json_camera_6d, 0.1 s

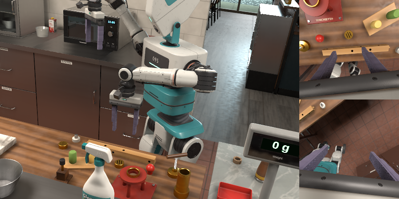R -283 -286 1694, -9 90 42, -55 -40 74, 128. L -107 127 1414, -8 90 43, -97 -17 17, 76. Camera 885, 9 -90 -42
{"right": {"position": [-0.283, -0.286, 1.694], "rotation": [-0.831, 0.164, -0.531, -0.548, -0.398, 0.736], "gripper": 0.128}, "left": {"position": [-0.107, 0.127, 1.414], "rotation": [-0.227, 0.399, -0.889, -0.970, -0.171, 0.171], "gripper": 0.076}}

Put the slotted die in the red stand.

{"right": {"position": [-0.284, -0.287, 1.694], "rotation": [-0.832, 0.164, -0.530, -0.547, -0.398, 0.736], "gripper": 0.128}, "left": {"position": [-0.121, 0.183, 1.409], "rotation": [-0.055, 0.419, -0.906, -0.994, -0.106, 0.011], "gripper": 0.076}}
